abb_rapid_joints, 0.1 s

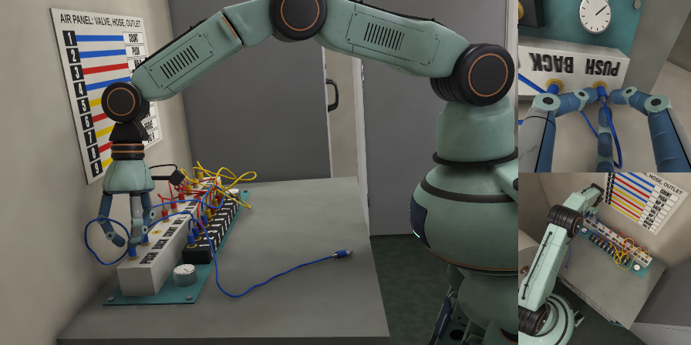R joints -17 57 57 12 56 -59, 649 253 950, 6 22 -97, 33 92 22, 18, tips 0 -19 145, 13 8 144, -14 9 144. Torso joints 322. Base. Camera 253 1001 1271, 18 -95 -26, -98 -16 -11
MoveAbsJ [-17.4,56.9,56.8,11.7,56.0,-59.2], vmax, fine, tool0;
g_MoveTo 18.2;
Set_thumb [0.0,-18.9,145.1];
Set_index [13.1,8.3,144.2];
Set_middle [-14.1,9.1,144.5];
Set_torso [321.9];
Set_base [0.0,0.0,0.0];

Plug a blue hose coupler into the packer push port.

MoveAbsJ [-16.9,53.9,57.6,11.5,58.3,-59.2], vmax, fine, tool0;
g_MoveTo 30.5;
Set_thumb [0.0,-23.9,146.2];
Set_index [20.1,11.3,146.2];
Set_middle [-20.1,11.6,146.4];
